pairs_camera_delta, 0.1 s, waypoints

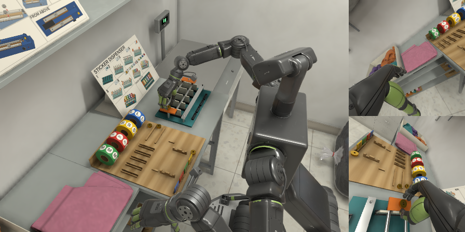R -30 -57 1412, 0 72 69, -71 48 -51, 30, tips 15 25 124, 24 69 125, 6 69 125, -10 40 66, -21 39 60. L -50 310 802, 1 73 68, 95 21 -23, 96, tips 15 12 123, 21 -106 124, 4 -106 125, -13 -107 122, -28 -104 102. Base. Camera 1792, 0 -73 -68

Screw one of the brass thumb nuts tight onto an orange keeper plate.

R: position x=+0 y=+0 z=+0 rotation rx=+0.0 ry=-24.5 rz=-23.0 grip=+1 thumb thumb_x=+0 thumb_y=+0 thumb_z=+0 index index_x=+0 index_y=+1 index_z=+0 middle middle_x=+0 middle_y=+0 middle_z=+0 ring ring_x=+0 ring_y=+0 ring_z=+0 little little_x=+0 little_y=+0 little_z=+0 | L: position x=-1 y=+0 z=+0 rotation rx=+0.0 ry=-0.4 rz=+0.3 | base forward=+0 left=-1 turn_left=+0.0
